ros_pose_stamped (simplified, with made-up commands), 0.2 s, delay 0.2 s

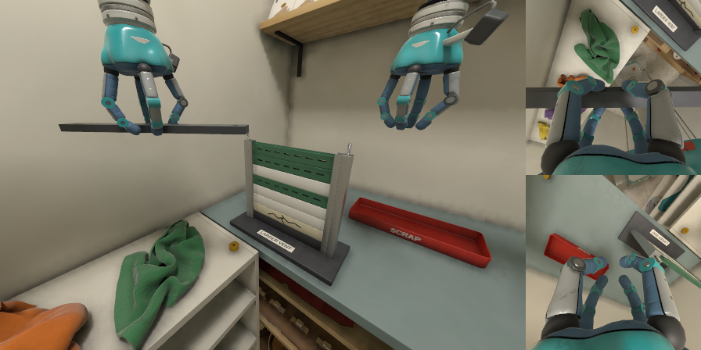R 433 -335 343, 1 0 -100, 90 44 1, 28, tips 0 -21 123, 21 0 123, 0 21 123, -21 0 123. L 493 96 338, 1 -1 -100, 44 -90 1, 36, tips 0 25 122, 25 0 122, 0 -25 122, -24 0 123. Base. Head -12 21. Camera 166 -19 366, 91 -19 -36, -20 -98 0
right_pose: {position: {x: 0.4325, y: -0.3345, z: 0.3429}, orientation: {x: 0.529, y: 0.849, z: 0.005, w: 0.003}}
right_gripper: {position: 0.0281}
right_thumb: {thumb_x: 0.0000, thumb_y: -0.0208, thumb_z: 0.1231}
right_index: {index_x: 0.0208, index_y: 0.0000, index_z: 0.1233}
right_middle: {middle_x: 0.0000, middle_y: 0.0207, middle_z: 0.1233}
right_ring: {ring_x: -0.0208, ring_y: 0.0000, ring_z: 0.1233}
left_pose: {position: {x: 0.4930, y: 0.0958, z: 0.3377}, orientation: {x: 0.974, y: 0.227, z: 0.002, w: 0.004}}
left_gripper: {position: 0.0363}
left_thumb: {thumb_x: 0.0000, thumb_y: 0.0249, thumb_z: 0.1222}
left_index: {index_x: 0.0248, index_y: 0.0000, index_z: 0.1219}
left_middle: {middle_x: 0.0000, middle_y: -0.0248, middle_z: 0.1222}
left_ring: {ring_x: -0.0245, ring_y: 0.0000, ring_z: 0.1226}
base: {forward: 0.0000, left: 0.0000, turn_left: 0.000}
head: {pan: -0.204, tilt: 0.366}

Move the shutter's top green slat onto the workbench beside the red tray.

right_pose: {position: {x: 0.4325, y: -0.3354, z: 0.3427}, orientation: {x: 0.529, y: 0.849, z: 0.004, w: 0.003}}
right_gripper: {position: 0.0286}
right_thumb: {thumb_x: 0.0000, thumb_y: -0.0213, thumb_z: 0.1236}
right_index: {index_x: 0.0216, index_y: 0.0000, index_z: 0.1232}
right_middle: {middle_x: 0.0000, middle_y: 0.0215, middle_z: 0.1233}
right_ring: {ring_x: -0.0215, ring_y: 0.0000, ring_z: 0.1233}
left_pose: {position: {x: 0.4944, y: 0.0948, z: 0.3384}, orientation: {x: 0.974, y: 0.227, z: 0.002, w: 0.004}}
left_gripper: {position: 0.0217}
left_thumb: {thumb_x: 0.0000, thumb_y: 0.0045, thumb_z: 0.1119}
left_index: {index_x: -0.0036, index_y: 0.0000, index_z: 0.1061}
left_middle: {middle_x: 0.0000, middle_y: 0.0042, middle_z: 0.1061}
left_ring: {ring_x: 0.0057, ring_y: 0.0000, ring_z: 0.1054}
base: {forward: 0.0022, left: -0.0022, turn_left: 0.039}
